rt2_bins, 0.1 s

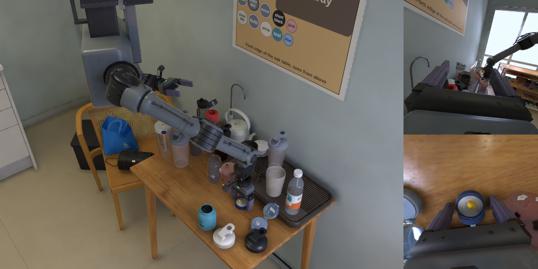R 483 -314 16, 0 0 -100, -47 88 0, 86. L 311 147 354, 70 -69 17, -70 -71 0, 94. Base. Camera 87 -1533 1410, 14 77 -62, 98 -19 -2

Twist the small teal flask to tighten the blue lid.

0 128 128 128 128 128 128 132 128 128 128 128 128 128 0 128 128 128
